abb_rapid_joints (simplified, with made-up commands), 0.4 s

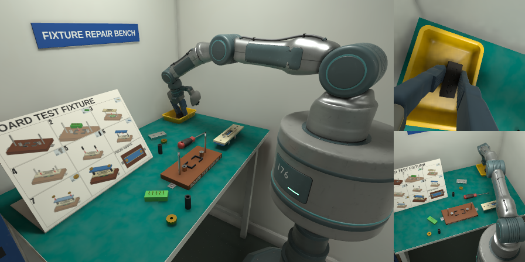R joints 65 81 37 -22 63 -93, 278 -730 31, -30 -16 -94, -61 79 6, 30. Torso joints 258. Base. Camera 589 408 483, -29 -85 -43, -95 32 0
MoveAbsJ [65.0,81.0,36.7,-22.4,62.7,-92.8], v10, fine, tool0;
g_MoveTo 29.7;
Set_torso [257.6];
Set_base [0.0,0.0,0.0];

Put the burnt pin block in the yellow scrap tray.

MoveAbsJ [65.0,82.1,35.6,-22.4,62.8,-92.8], v20, fine, tool0;
g_MoveTo 26.3;
Set_base [-0.1,0.0,0.0];
